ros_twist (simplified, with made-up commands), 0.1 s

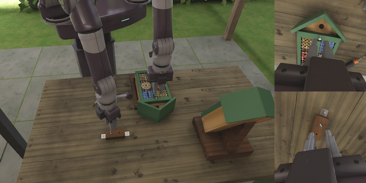R 447 -170 85, 1 0 -100, -99 -11 0, 27. L 441 65 153, -1 0 -100, -40 -92 0, 17. Base. Camera 911 -325 763, -60 36 -71, 52 86 0

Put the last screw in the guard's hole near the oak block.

right_twist: {linear: {x: 0.000, y: -0.002, z: -0.034}, angular: {x: 0.00, y: 0.00, z: 0.00}}
right_gripper: {position: 0.027}
left_twist: {linear: {x: 0.000, y: 0.000, z: 0.000}, angular: {x: 0.00, y: 0.00, z: 0.00}}
left_gripper: {position: 0.016}
cmd_vel: {linear: {x: 0.000, y: 0.000}, angular: {z: 0.00}}
